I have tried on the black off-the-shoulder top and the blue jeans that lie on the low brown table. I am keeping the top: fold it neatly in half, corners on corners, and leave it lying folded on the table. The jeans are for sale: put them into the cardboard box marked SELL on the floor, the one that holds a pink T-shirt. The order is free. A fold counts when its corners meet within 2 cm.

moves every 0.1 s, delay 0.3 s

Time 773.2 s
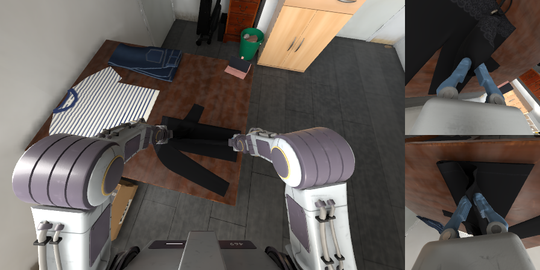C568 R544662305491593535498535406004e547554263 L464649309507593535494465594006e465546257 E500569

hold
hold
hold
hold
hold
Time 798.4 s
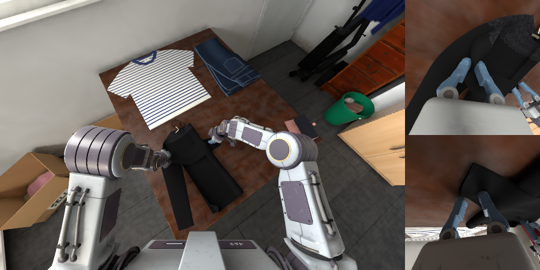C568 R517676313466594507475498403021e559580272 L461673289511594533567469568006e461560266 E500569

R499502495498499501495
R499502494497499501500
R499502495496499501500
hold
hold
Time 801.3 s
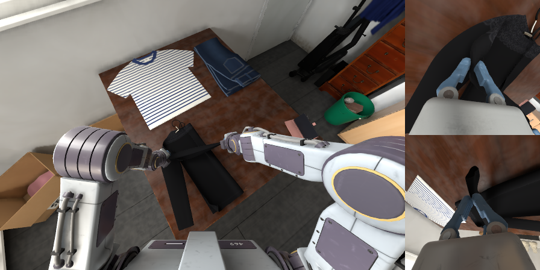C568 R532643299490593534523536409000e556540253 L461669289511594532567469568006e461556265 E500569

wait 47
B500501499
B498503495
B496507488
B494512480
B493518473
B491522466
B488526459
B486530452
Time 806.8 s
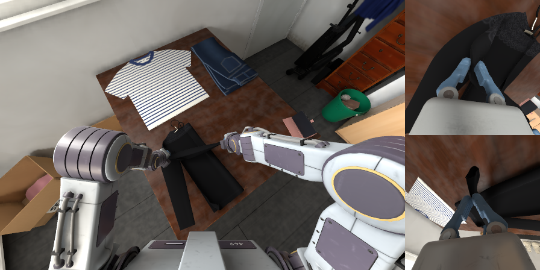C568 R532643299490593534523536409000e556540253 L461669289511594532567469568006e461557265 E500569

B485535446
B485538441
B506488519
hold
hold
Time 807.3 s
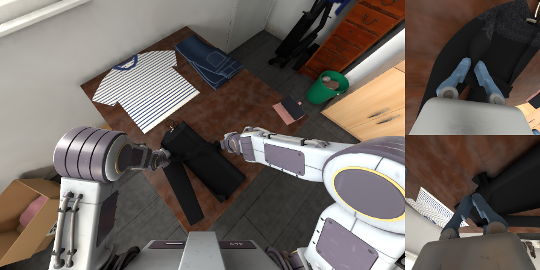C568 R532643299490593534523536409000e556540253 L461669289511594532567469568006e461557265 E500569

hold
hold
hold
hold
hold
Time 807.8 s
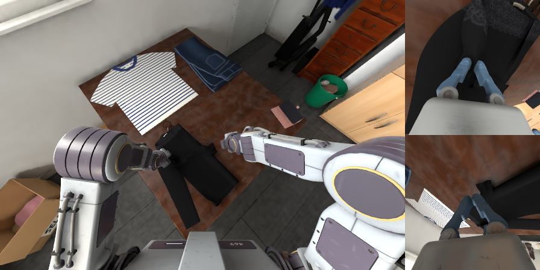C568 R533642299490593534523536409000e556540253 L462669290511594533566469568006e460557264 E500569

hold
hold
hold
hold
hold
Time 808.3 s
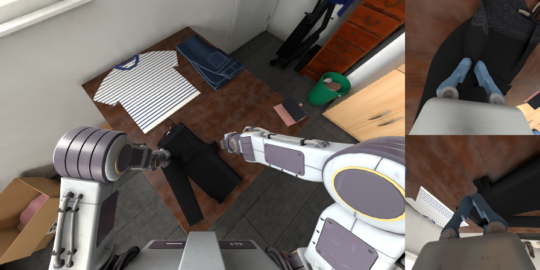C568 R532643299490593534523536409000e556540253 L461669289510594532567469568006e461556265 E500569

hold
hold
hold
hold
R500500500
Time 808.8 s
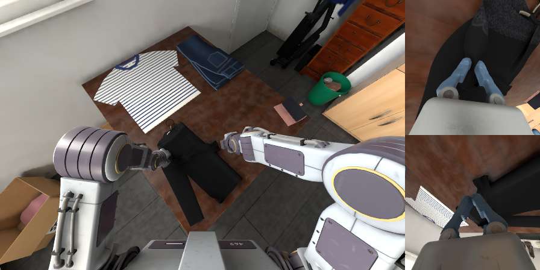C568 R532643299490593534523536409000e556540253 L461669289511594532567469568006e461556265 E500569

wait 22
R496506503494497502513
R491513507489493504526
R484523512484491506500
R480530516483490507537
R478536516482489507500
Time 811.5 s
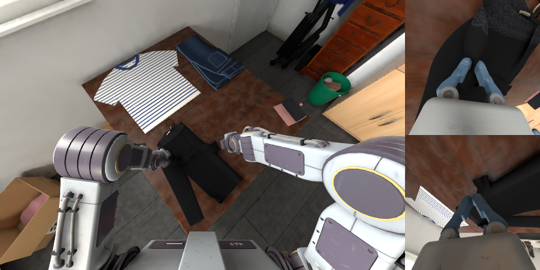C568 R532643299490594533523535409000e557540254 L461669289511594532567469568006e461557265 E500569

R478539513483489507528
R481538508483489508500
R485535503483489508500
R490528500485490508500
R494521498488492506500
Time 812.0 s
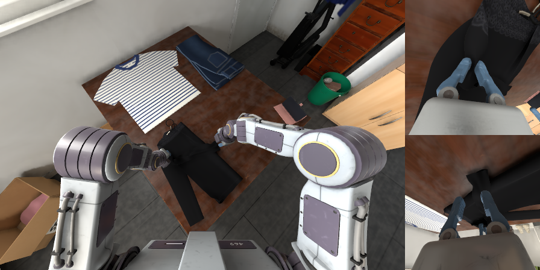C568 R524655304479597508534515407035e557555264 L461669289510594533567469568006e461556265 E500569

R497512498492495504500
hold
hold
hold
hold
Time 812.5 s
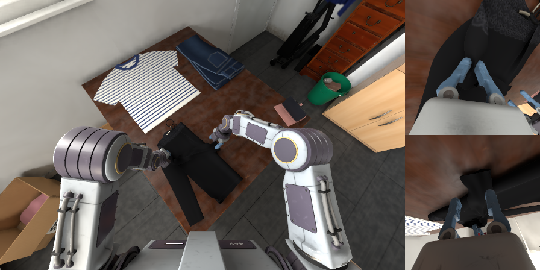C568 R520665305470595486544501410045e557570271 L461669289511594533567469568006e461556265 E500569

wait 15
R498514501499500500500
R497526501498499499500
R497531501497499499500
R498526500
R499516500
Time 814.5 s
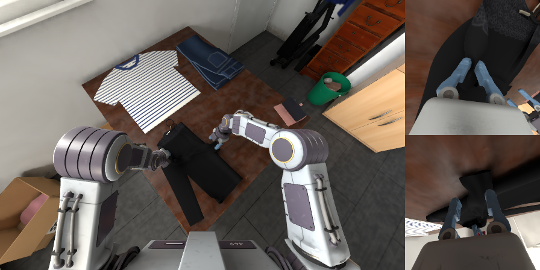C568 R519668305470594484545499411045e557572271 L461669289511594533567469568006e461557265 E500569

hold
R500503500
hold
hold
hold
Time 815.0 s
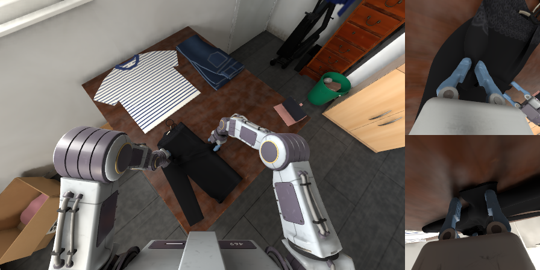C568 R519676305471594482546497411045e554581272 L461669289511594533567469568006e461557265 E500569

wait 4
R500502500
hold
hold
R501502499500500500492
R502502498
R502502496500500500486
R502502496500500500500
R502502495499499500490
R502502495
R502502494499499499490
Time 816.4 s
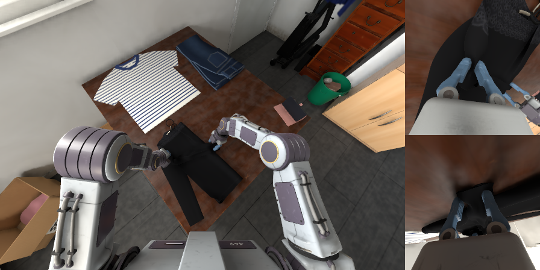C568 R519676305471594481546496411035e554581272 L461669289511594532567469568006e461557265 E500569

R502502495499499499490
R502502495498499499491
R502502495497499498500
R503502495496499498495
R503502494497499498500
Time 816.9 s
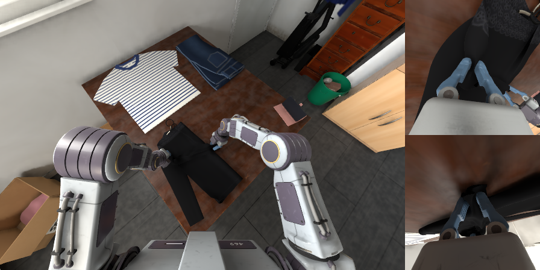C568 R520676303472594479547494412012e555580272 L461669289511594532567469568006e461557265 E500569

R503502495497499499500
hold
hold
hold
hold
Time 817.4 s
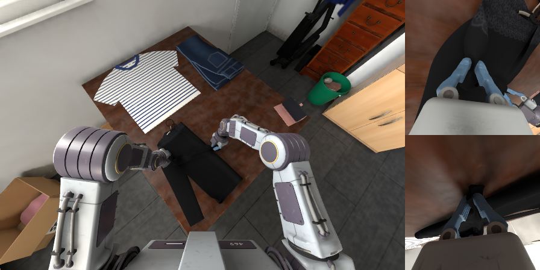C568 R521676301474593475548490413003e554580272 L461669289511594533567469568006e461557265 E500569

hold
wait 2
R500500499501500499500
R501493499507503497500
R502484500513506496500
R505470500517508494500
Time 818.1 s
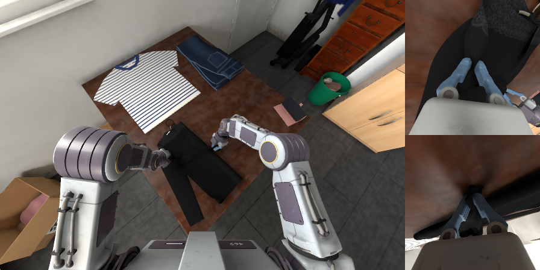C568 R521676301474593474548489413003e554581272 L461669289511594533567469568006e461557265 E500569

R509459499519509494500
R512452498520509494500
R515450497520509494500
R519451496520509494500
R521453495520509494500
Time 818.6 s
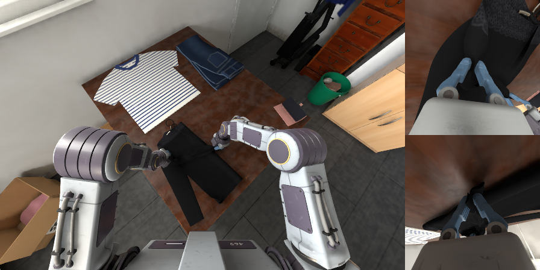C568 R523668301478597491541501409003e554567269 L461669289511594532567469568006e461557265 E500569

R520459495521510495500
R518466496520509495500e501467472
R512478497515507497500e500479481
hold
hold
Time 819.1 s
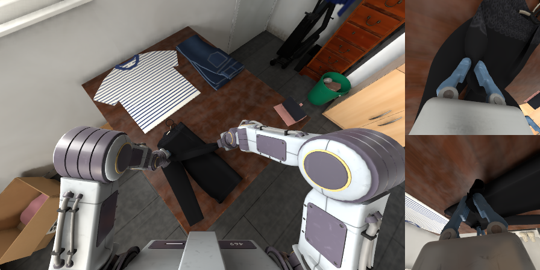C568 R530649299487597521530525408003e554545258 L461669289511594532567469568006e461557265 E500569

R501498501
hold
hold
hold
hold
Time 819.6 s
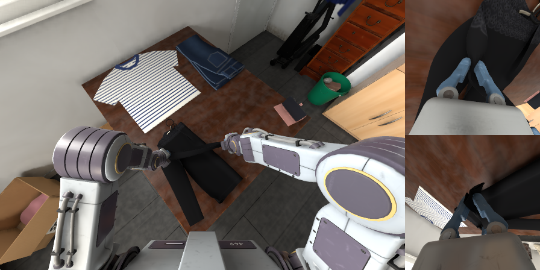C568 R533644298491593535525536410003e554540253 L461669289511594532566469568006e461556265 E500569

hold
hold
hold
hold
hold
hold
hold
hold
hold
hold
hold
hold
hold
hold
hold
hold
hold
hold
hold
hold
hold
hold
hold
R500500500
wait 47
B500500499
B499503495
B496508487
B493514478
B491520470
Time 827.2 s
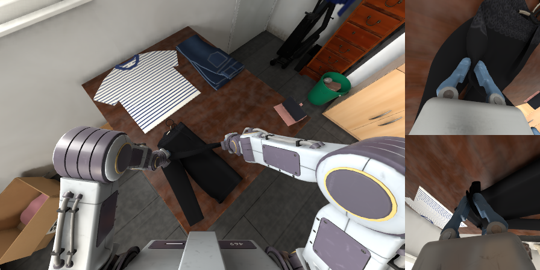C568 R533644299491593535525536410003e554540253 L461669289511594532566469568006e461556265 E500569

B489525462
B487529455
B486534448
B484538441
B483542435
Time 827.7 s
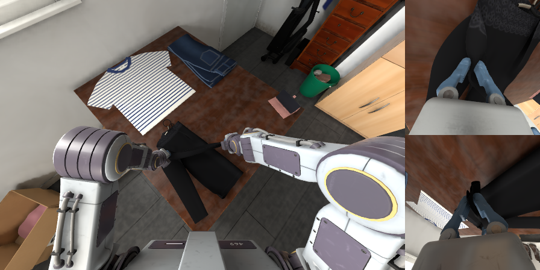C568 R533644299491593535525536410003e554540253 L461669289511594532566469568006e461556265 E500569

B481546431
B480549426
B480551422
B480552420
B479554418
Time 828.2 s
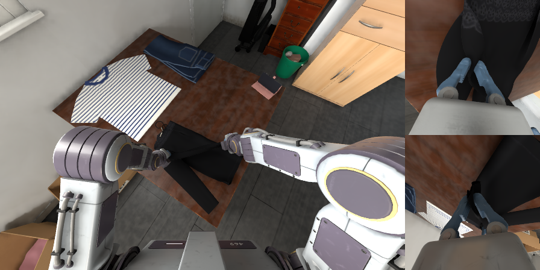C568 R533644299491593535525536410003e554540253 L461669289511594532566469568006e461556265 E500569

B478555416
B478555416
B479555417
B479554418
B480552420
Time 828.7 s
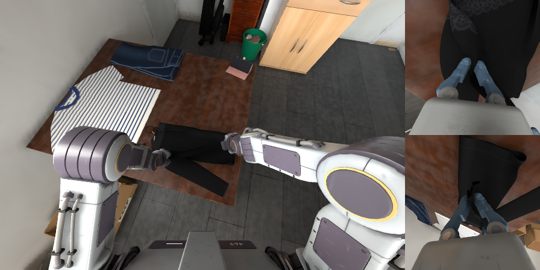C568 R533644299491593535525536410003e554540253 L461669289511594532566469568006e461556265 E500569

B480550423
B481548427
B482545432
B483541437
B484537443
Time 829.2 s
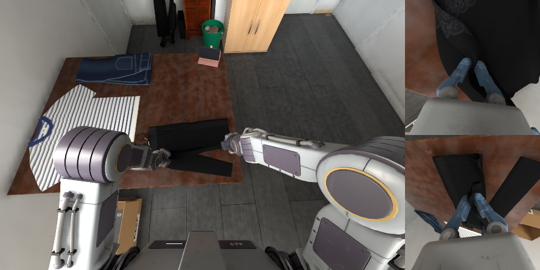C568 R533644298491593535525536410003e554540253 L461669289511594532566469568006e461556265 E500569

B486532450
B488527457
B490523464
B492518472
B494513481
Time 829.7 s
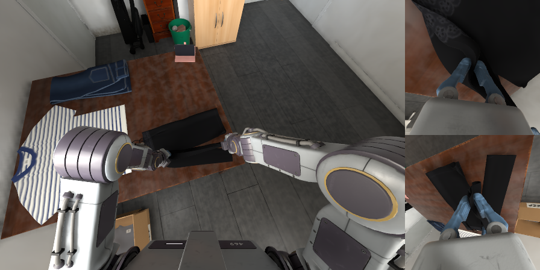C568 R533644298491593535525536410003e555540253 L461669289511594532566469568006e461556265 E500569

B497507489
hold
hold
hold
hold
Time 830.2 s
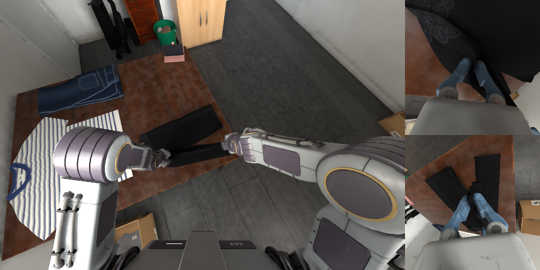C568 R533644298491593535525536410003e555540253 L461669289511594532567469568006e461556265 E500569

hold
hold
R501509505503501501500 L500501500499493501500e499500500
R502520510507501502500 L499503500498485502500e499500500
R503532515509502503500 L499505500498479503500
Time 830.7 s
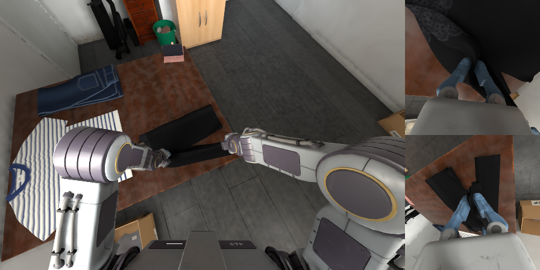C568 R533644299491593535525536410003e554540253 L461669289511594532566469568006e461556265 E500569

R504539519511502503500 L498506501498477504500e502505502
R504543521511502503500 L499507500498476504500e502506503
R504544520512502503500 L498507500498476504500e503507503
R506543512512502503500 L498507500499476505500e503509504
R509540501512502503500 L498506500500476505500e502510504
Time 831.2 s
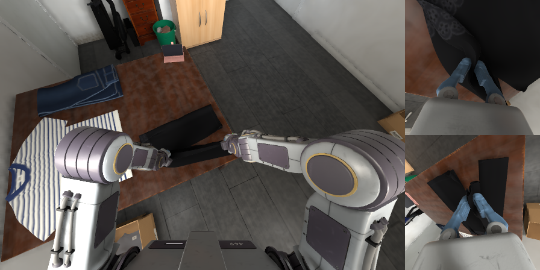C568 R534652303489590542523543413003e554547259 L461670289502595532553472580006e462557265 E500569

R510532490509501503500 L499505500501476505500e504511504
R509524483506501502500 L499505499502477505500e507510503
R508515482 L499504500501482504500e506508502
R506510485 L500503500501489502500e501507502
hold
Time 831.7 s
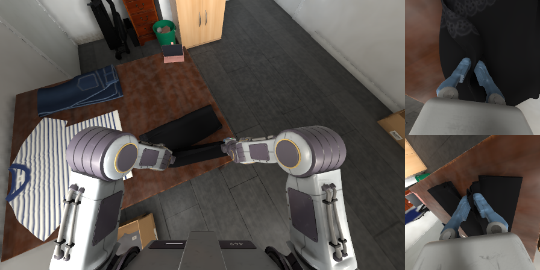C568 R536668306487583555519556420003e554563268 L460673289486595529526476593006e462560266 E500569

L499501500
hold
hold
hold
R503500498496500499510 L500500502500500500514
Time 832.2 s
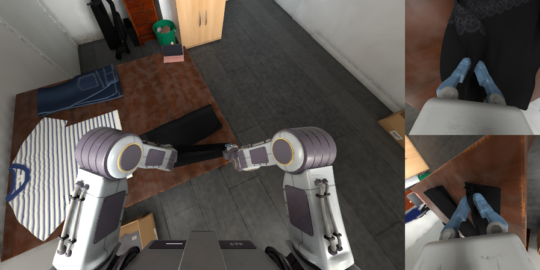C568 R538672301486581557518559421003e554566269 L460673289479594527511475596006e463562267 E500569

R505500496491500497513 L500500504500500500534
R506500494486500496500 L501500507
R504499493484500496525 L501501508
R503498490482500496500 L501500507
R503498487482500496519 L500500503
R504499485484500496500 L499499491
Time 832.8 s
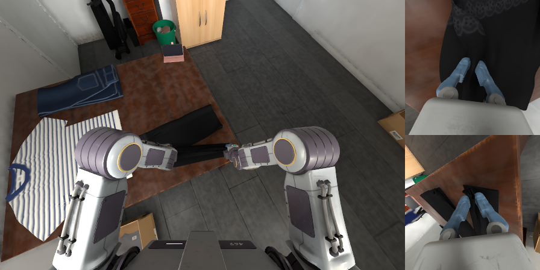C568 R539673300488585551520552417011e555565269 L460673290479594527511475596011e463563267 E500569

R504499483487500497500 L498498478
R504500480 L497497467
R505500477 L497496461
R506498475 L497493461e503492496
R506493476 L497489464e498491497
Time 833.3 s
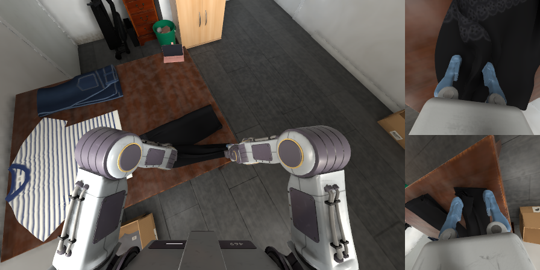C568 R541672295493595531522532408038e554561267 L460673289479594527511475596040e463562267 E500569

R505486485 L498484477e494486495
R504480495 L498480492
R505474504499503501500 L497476504
R507471508499508503500 L495474511500498500500
R512470509499514506500 L492474515501492497500
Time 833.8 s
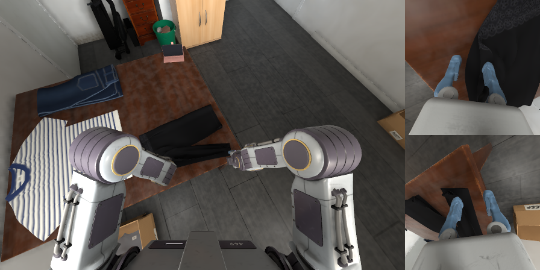C568 R543670286494596527522528407038e555557266 L459670275479594527511474596040e463559265 E500569

R517472508499519508500 L489476518503486493500
R521474508498522509500 L485478520505481490500
R524477507498523510500 L483481521505479489500
R527480506497523510500 L480485521505478489500
R530483505497523510500 L479488521505478489500
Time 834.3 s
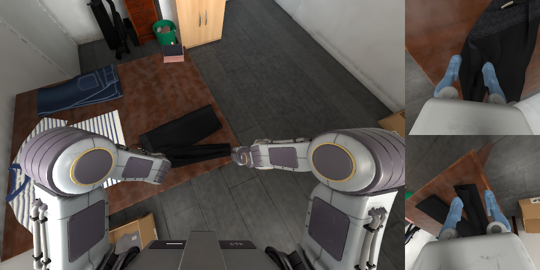C568 R546659288492596528509528404038e561548260 L456660279480594527504473596040e457549261 E500569

R532484504497524509500 L478490522505478489500
R531485504497524509500 L478490522505478489500
R531485504497524510500 L477491522504478489500
R531485504497523510500 L477491522504478489500
R532485505497523510500e532497480 L477491522504478489500
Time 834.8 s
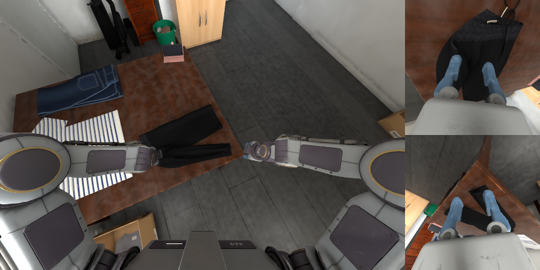C568 R557651291488595527474524406038e574542254 L449654287486595529472469591040e442545258 E500569

R531485504497524509497e530498480 L477491522503478489497
R528486504496524509500e526499481 L477491522503478488497
R524488503496524510500e522500483 L477491522503478488500
R519491503496523510500 L477490522503478488500
R514494502496522509500 L477490523502478488500
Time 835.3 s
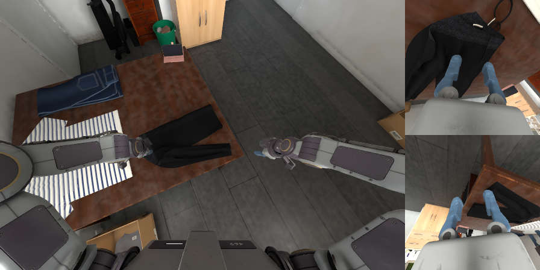C568 R570645292484595528443514419038e587541246 L440650296492595530441471575040e430545254 E500569

R508496501497516507500 L478491523502478488500
L478491522502478488500
L479492520501478488500
L482493517501478488500
L486495514500478488500
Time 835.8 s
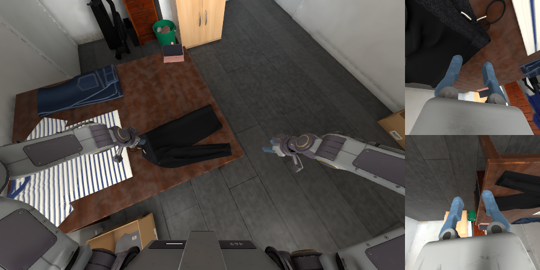C568 R577641294481594528420502440035e594541241 L431647305499595532417481553037e421547251 E500569

L490496510500479489500
L495497506500485492500
hold
L499500501
hold
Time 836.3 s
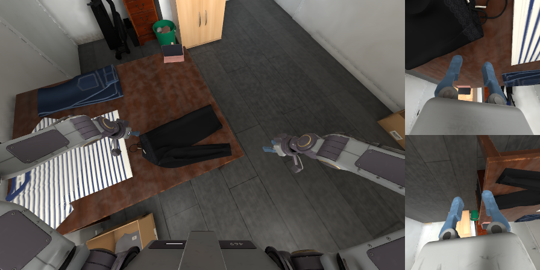C568 R577641293480594528418500443035e595541240 L424644312505594533403496525037e415550250 E500569

hold
L500500500
R499501501500500500496 L501500500500500500495
R490503503500501500500 L503503499500498500500
R478505506500502500491 L505506498500497500491
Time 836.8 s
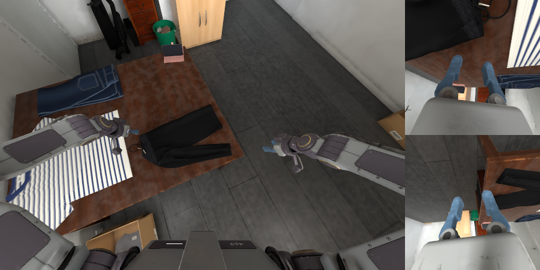C568 R577641293480594528418500443035e595541240 L423644312506594533402500518037e413551249 E500569

R461509509 L508511498500496500500
R449512512500502500496 L510514497500495500494
R440514514500502500500 L512516497500495500500
R437514514500503500495 L513517496500495500495e502510509
R435514515 L514518496500495500500
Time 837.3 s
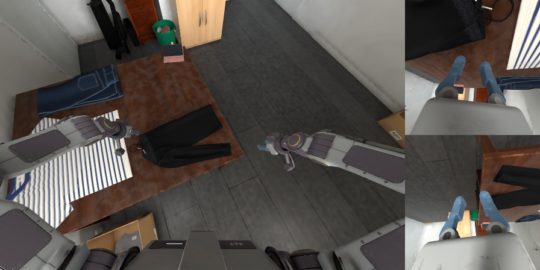C568 R570643296481594529417500444025e592542244 L425646312505594533401500515026e414551250 E500569

R435514514500503501494 L514518496500495500495
R435514515 L513519496500495500500
R435514515500502501496 L513519497501495500495
R435515515500502500500 L512520496500495500500
R435515515500503500500 L511520497500495499500
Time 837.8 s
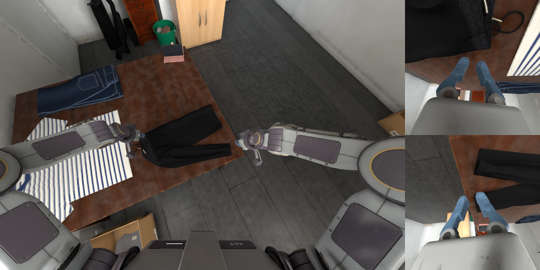C568 R545649302482594529415500447012e576546256 L430653310502594534400500507013e416555254 E500569

R435515515 L509520497500495499500
R438514514e459528511 L507520498501495500500
R454510510501502501500e482527511 L505515498
R474505505501501501503e507527513
R490501502501501500503e526528514 L502503500500500500503
